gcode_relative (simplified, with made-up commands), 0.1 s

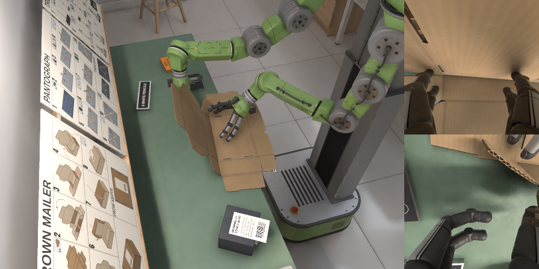R 615 -205 821, 3 13 -99, 2 99 13, 63, tips 18 21 114, 18 100 131, -18 104 128, -18 17 119. L 499 -55 825, 74 1 -67, -3 100 -1, 126, tips 17 80 144, 18 -78 145, -18 -73 147, -18 73 147. Base. Camera 823 894 1919, -17 -63 -76, -96 27 -1

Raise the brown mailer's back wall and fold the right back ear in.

T1 G91 G1 X3.4 Y-0.1 Z-3.0 A-0.3 B0.2 C0.2 S65.0
T1 M100 (index) 0.0 1.8 -1.8
T2 G91 G1 X2.6 Y-1.4 Z0.0 A-0.1 B0.0 C0.8 S125.7
T2 M100 (thumb) 1.0 -1.5 -0.2
T2 M100 (index) 0.0 1.2 -0.7
